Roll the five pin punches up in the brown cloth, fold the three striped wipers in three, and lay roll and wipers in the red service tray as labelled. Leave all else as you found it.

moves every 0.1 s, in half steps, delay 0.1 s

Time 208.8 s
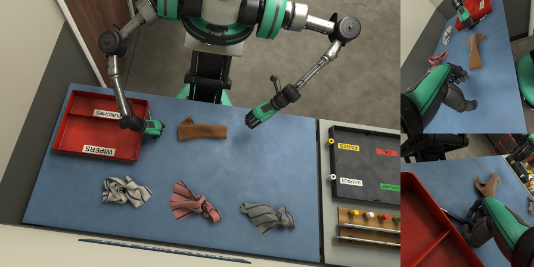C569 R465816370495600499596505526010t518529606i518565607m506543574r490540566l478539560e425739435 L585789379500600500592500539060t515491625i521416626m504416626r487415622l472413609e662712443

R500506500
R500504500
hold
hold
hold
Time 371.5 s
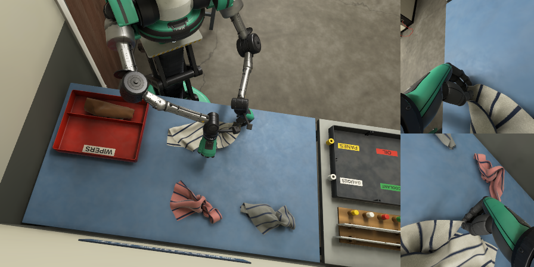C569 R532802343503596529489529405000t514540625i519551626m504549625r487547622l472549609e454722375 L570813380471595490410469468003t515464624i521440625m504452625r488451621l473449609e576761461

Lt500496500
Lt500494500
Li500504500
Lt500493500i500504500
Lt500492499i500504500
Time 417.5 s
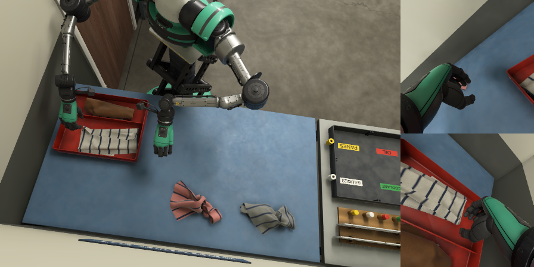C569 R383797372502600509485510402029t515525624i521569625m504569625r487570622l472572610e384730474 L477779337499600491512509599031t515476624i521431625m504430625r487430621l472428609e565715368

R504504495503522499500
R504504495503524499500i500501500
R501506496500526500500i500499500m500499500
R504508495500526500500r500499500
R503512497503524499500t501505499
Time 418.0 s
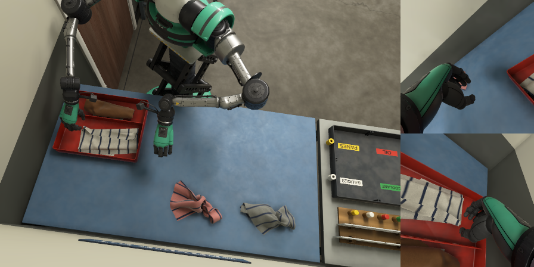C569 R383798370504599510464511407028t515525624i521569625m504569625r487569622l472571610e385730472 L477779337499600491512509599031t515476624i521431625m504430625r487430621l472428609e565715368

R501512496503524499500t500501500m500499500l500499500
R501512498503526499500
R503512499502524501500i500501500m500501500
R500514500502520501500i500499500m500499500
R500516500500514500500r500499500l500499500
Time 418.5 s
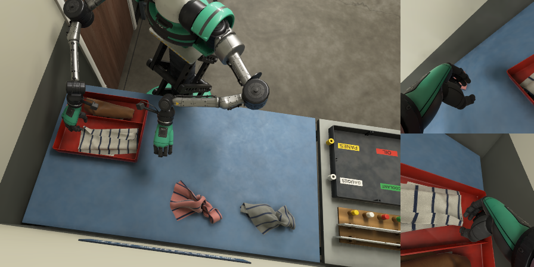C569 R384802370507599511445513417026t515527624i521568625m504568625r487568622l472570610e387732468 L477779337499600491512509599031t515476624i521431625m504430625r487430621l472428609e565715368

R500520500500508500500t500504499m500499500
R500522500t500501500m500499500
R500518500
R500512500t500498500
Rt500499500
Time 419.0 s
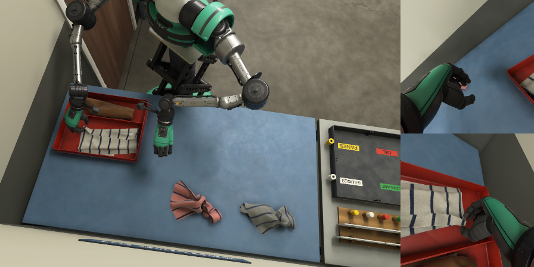C569 R384806370508599511441513420024t515528624i521567625m504566625r487567622l472569610e389734467 L477779337499600491512509599031t515476624i521431625m504430625r487430621l472428609e565715368

hold
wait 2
Rt500502500i500498500m500498500r500497500l500496500
Rt500504500i500496500m500496500r500495500l500494500
Rt500504500m500496500r500495500l500494500
Rt500504500i500496500m500496500r500495500l501494500
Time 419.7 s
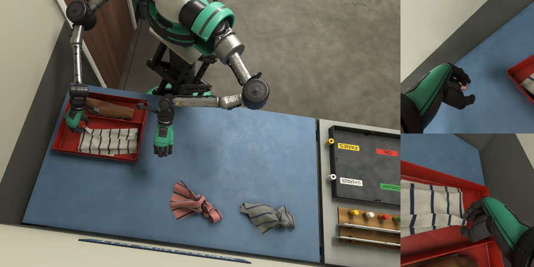C569 R384807369508599511441513420021t515529624i521565625m504564625r487565622l472566610e389735467 L477779337499600491512509599031t515476624i521431625m504430625r487430621l472428609e565715368

Rt500504500i500496500m500496500r500495500l501494500
Rt500504500i500496500m500496500r500495500l500494500
Rt500504500i500496500m500495500r500495500l500494500
Rt500504500i500496500m500495500r500495500l500495499
Rt500504500i500496500m500495500r500495500
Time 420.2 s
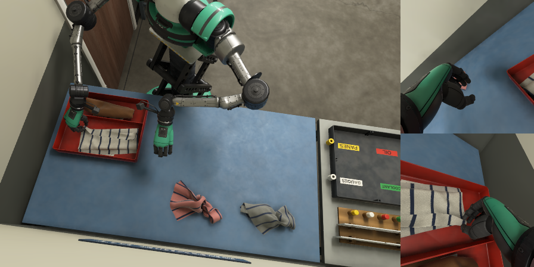C569 R384807369508599511441513420008t515535624i521559625m504558625r487557622l472556610e389734467 L477779337499600491512509599031t515476624i521431625m504430625r487430621l472428609e565715368

Rt500504500i500495500m500495500r500496500
Rt500504500i500495500m500495500r500495500l500496500
Rt500504500i500495500m500495500r500495500
Rt500505500i500495499m500495500
Rt500507500i500494499
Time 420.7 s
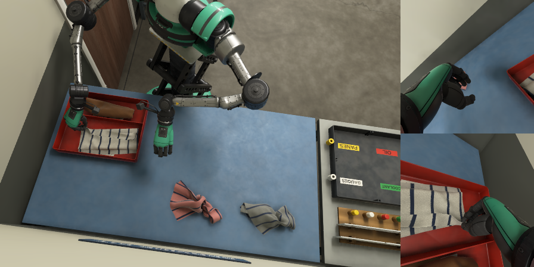C569 R384807369508599511441513420000t515539625i521553626m504550626r487549622l472550609e389734467 L477779337499600491512509599031t515476624i521431625m504430625r487430621l472428609e565715368

Ri500494498
Rt500508497i499495498m500497498
Rt501518494i498489496m500495497
Rt502525490i498485494m501493496
Rt503524490
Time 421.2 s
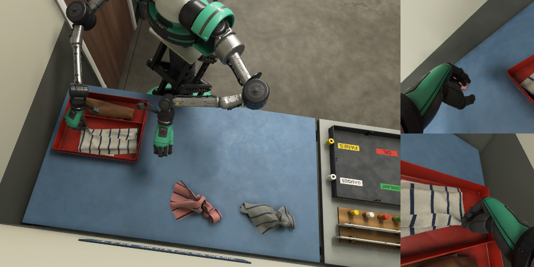C569 R384807369508599511441513420000t515543625i521552626m504546625r487547622l472549609e389734467 L477779337499600491512509599031t515476624i521431625m504430625r487430621l472428609e565715368

hold
hold
hold
L495500502503500499500
R497498501500498500500 L487502506e482494492
R496498501500496500500 L475504510504498499500
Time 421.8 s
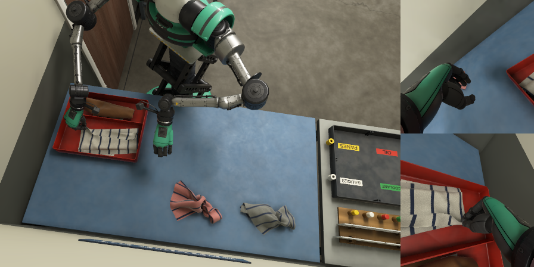C569 R384807370508599511441513420000t515545625i522551626m505546625r487547622l472549609e389734467 L476780337499600492512508599031t515476624i521431625m504430625r487430621l472428609e565715368

R493498502500494500500 L466506513507498498500
R493500502500492500500 L461510516509500499500
R491498501497492501500 L459510515509500499500
R491496501497492501500 L459512515509500499500
R490496503499492502500 L460512518509500499500
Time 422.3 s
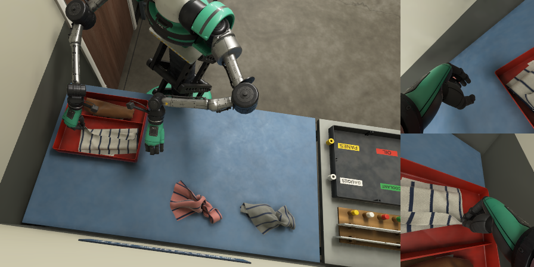C569 R382806370507599510446512417000t515545625i522551626m505547625r487547622l472549609e389734468 L467782341500600499512501599031t515476624i521431625m504430625r487430621l472428609e555715364

R490496503500492500500 L460512518507500498500
R491496501498492499500 L460512518506500500500
R491496501497492501500 L460512518508500501500
R491498501499492502500 L462514518509500499500e458502492
R491496501499490502500e495492502 L462514517509500499500e458500494
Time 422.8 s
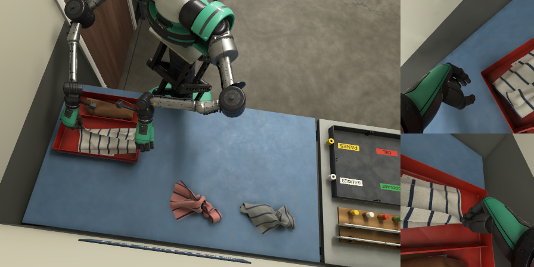C569 R380806370505599510452511413000t515545624i522551626m505547625r487547622l472549609e388734469 L457785346501600506511494599031t515476624i521431625m504430625r487430621l472428609e544717361

R489496500498490499500e494492504 L462514517507500498500
R489494502498488499500 L462514518506500500500
R489498502498488499500 L463518521506500500500
R489496502497488501500 L464518519508500501500
R489496500497488501500 L464518519509500499500
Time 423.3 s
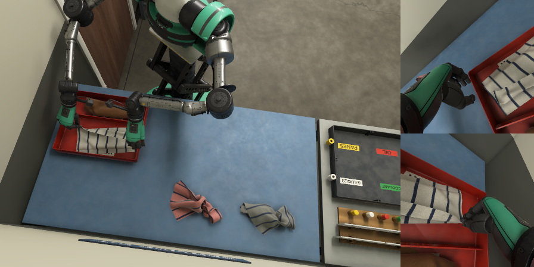C569 R377805370504600509461510408000t515546624i522551626m505547625r487547622l472549609e386733470 L447790351502599513511487599031t515476624i521431625m504430625r487430621l472428609e533719359

R489496500497486501500 L466518520507500498500
R489496500500488500500 L466520520507500498500
R489496502500488500500 L466522520506500500500
R489494500497488501500t503520492 L466522520508500501500
R487496502497488501500 L467522520508500501500e464508506
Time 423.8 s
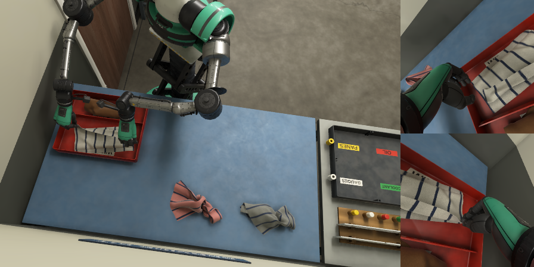C569 R374804370503600508472509404000t514546624i523551626m505547625r487547622l472549609e386733471 L438795356503598520511480597031t515476624i521431625m504430625r487430621l472428609e523722360

R487496502497488501500m500494497 L471520517506500500500
R491496501498492499500 L476514513504500499500
R496498501500494500500 L486510510
L494504504
R500498500
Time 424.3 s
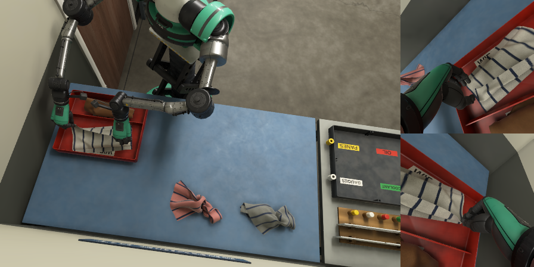C569 R372804370501600507480507402000t514546624i523551626m504547625r487547622l472549609e386733472 L432799360503597524511476596031t515476624i521431625m504430625r487430621l472428609e516724362

hold
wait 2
L501500503t500501500i500499500m500499500r500499500l500499500
L503504503502500501500t500503500i500497500m500497500r500497500l500497500
L505508504i500497500r500496500l500497500
L507510505503500499500
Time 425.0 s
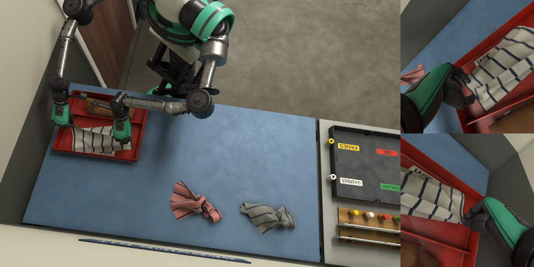C569 R372803370501600507480507402000t514546624i523551626m504547625r487547622l472549609e386733472 L432800360503597524511475596033t515477624i521429625m504429625r487429621l472427609e516725362

L508510507504500499500t500504500i500496500m500496500r500496500l500496500
L508512507t500503500i500498500m500498500r500498500l500498500
L508512507504500501500t500506500i500495500m500495500r500495500l500495500
L506514506504502499500t500502500i500498500m500498500r500498500l500498500
L502514505t500505500i500495500m500495500r500495500l500495500
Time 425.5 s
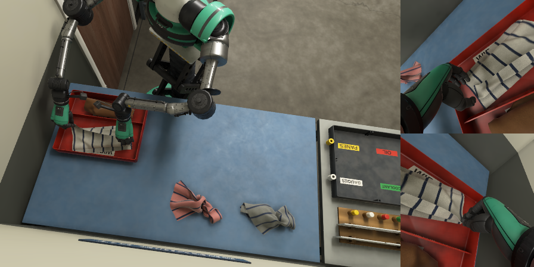C569 R372803370501600507480507402000t514546624i523551626m504547625r487547622l472549609e386733472 L434803361503596527511472596043t515482624i521425625m504424625r487424621l472422609e518726362

L501514504t501502500i500498500m500498500r500498500l500498500
L501516503t501503500i500497500m500497500r500497500l501497500
L501518503
L501520503t500502500
L501518503i500499500m500499500l500499500
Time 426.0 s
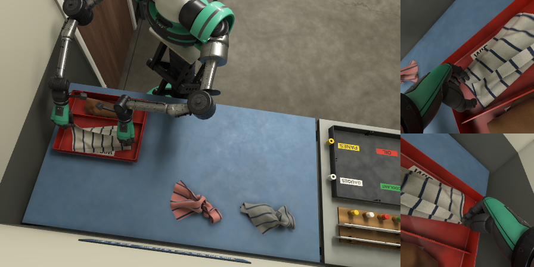C569 R372803370501600507480507402000t514546624i523551626m504547625r487547622l472549609e386733472 L434807362504596529511471595052t515486624i521420625m504420625r487419621l473417609e517728362

L501514503
L501510504t500498500i500502500m500502500r500502500l500502500
L499508508t500494500i500503500m500502500r500506500l500506500
L500504511t500498500i500502500m500502500r500502500l500501500
L501500515t500499500r500505500l500504500
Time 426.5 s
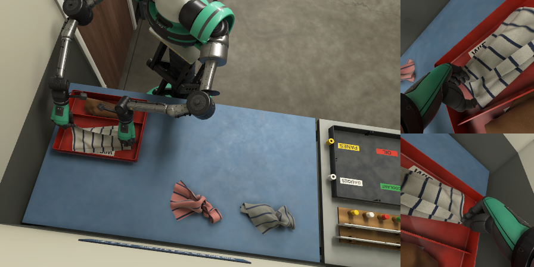C569 R372803370501600507480507402000t514546624i523551626m504547625r487547622l472549609e386733472 L434811364504596529512471595048t515484624i521421625m504421625r487422621l473420610e517730363

L503498516t500494499i500504500m500503500r500504500l500505500
L502494513t500498500i500502500m500502500r500502500l500500499
L501490509t500496500i500505500m500505500r500504500l500503500e499490497
L500488506t500497500i500505500m500505500l500504500
L499492504502500501500t500496500m500505500
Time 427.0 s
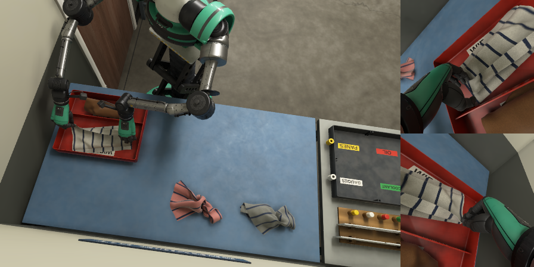C569 R372803370501600507480507402000t514546624i523551626m504547625r487547622l472549609e386733472 L435810367504596529511471595042t515481624i521425625m504424625r487426621l473422609e517729363

L499496502i500501500m500501500r500503500l500504500
Lt500491498i500504499m500502499r500504500l500504500
Lt500499500i500501500m500501500r500501500l500501500
Lt500494499i500504500m500503500r500503500l500503500
Lt500504501i500499501m500501501r500497500l500498500
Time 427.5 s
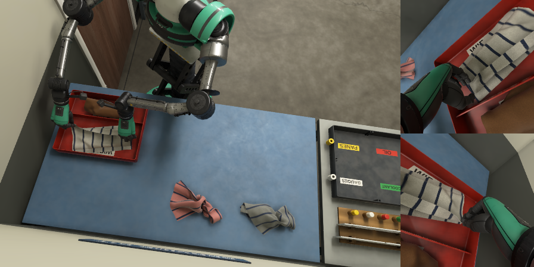C569 R372803370501600507480507402000t514546624i523551626m504547625r487547622l472549609e386733472 L435809367503596529512470595028t515473624i521431625m504430625r487432621l472430609e517729362

L501500498500498500500t500503500m500499500r500498500l500499500
L499502497500492500500t500504501i500499500m499500500l500498500
L496506494500486500500t500501501m500501500
L495506496498484499500m500501500
L494506498498484499500t500498500i500502500m500502500r500502500l500501500
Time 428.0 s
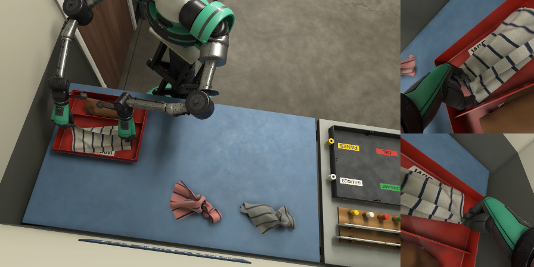C569 R372803370501600507480507402000t514546624i523551626m504547625r487547622l472549609e386733472 L434810366501596529505471595031t515476625i521430625m504430625r487430621l472428609e516729363

L495504502500488500500t500495499r500506500l500506500
L497502503500492500500t500496500m500502500r500502500l500502500
L499500508t500497500i500501500m500501500r500505500l500505500
L500500511t500491498i500505499m500503499
L499500508t500498500i500501500m500501500r500502500l500502500
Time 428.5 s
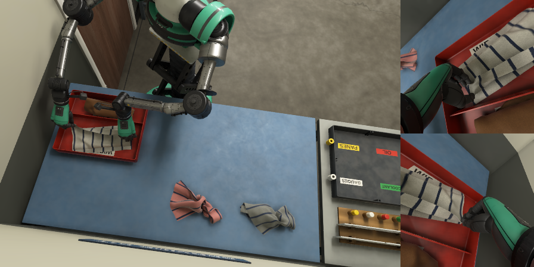C569 R372803370501600507480507402000t514546624i523551626m504547625r487547622l472549609e386733472 L433810367499596529497471596024t515472624i521433625m504433625r487435622l472433609e514731364

Lt500493498i500504499m500502499r500502500l500502500
L499500502t500504501i500500501m500501501r500498500l500498500
hold
hold
Lr500499500
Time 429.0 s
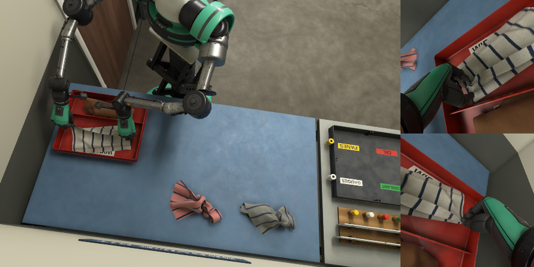C569 R372803370501600507480507402000t514546624i523551626m504547625r487547622l472549609e386733472 L433811368499596529498471596021t515471624i521435626m504435626r487435622l472433609e513731364

Lt500499500i500501500m500502500r500501500l500501500
L501500498
L501500496t500498499i500503499m500501499r500505500l501505500
L501500496t500492498i500506499m500502499r500507500l501507500
L501498496t500497500i500504500m500503500r500503500l500503500
Lt500497500i500502500m500502500r500503500l500503500
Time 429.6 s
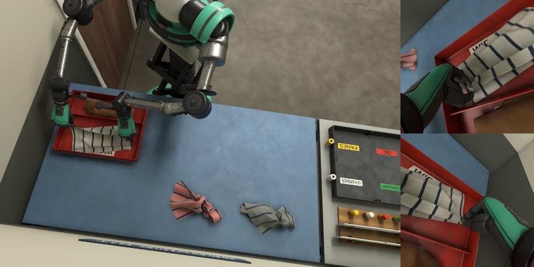C569 R372803370501600507480507402000t514546624i523551626m504547625r487547622l472549609e386733472 L433811368499596529498471596013t515466623i521440625m504437625r487440622l473439610e514731364

L499498496t500503501i500501500r500501500l500501500
Lt500502501r500502500l500502500
L499500497t500496499i500503499m500502500r500504500l500503500
L501500498t500499500i500501500r500501500l500501500
L501500496t500496500i500504500m500505500r500505500l500506500
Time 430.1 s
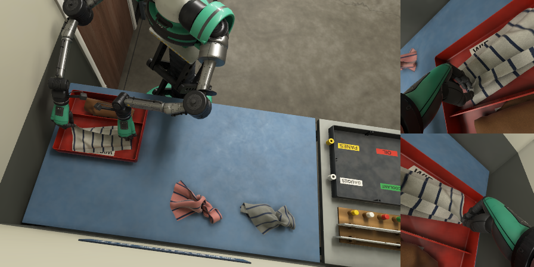C569 R372803370501600507480507402000t514546624i523551626m504547625r487547622l472549609e386733472 L433811367499596529498471596008t515465624i521443625m504440625r487444622l472442610e514731364

L501500496m500505500r500505500l500506500
Lt500496500i500504500m500505500r500505500l500506500
Lt500496500i500504500m500505500r500506500l501505499
Lt500496500i500504500m500505500
Lt500496500i500505500m500505500
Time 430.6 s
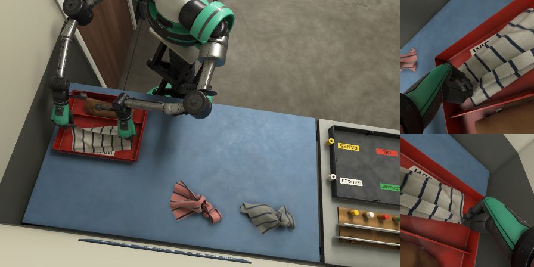C569 R372803370501600507480507402000t514546624i523551626m504547625r487547622l472549609e386733472 L433811366499596529498471596000t515461624i521447626m504447625r487451622l472450609e514731364

Lt500495500i500506499m500505500l500501500
Lt500494500
Lt500493499
Lt500493498
Lt501487495i499509497m501504498
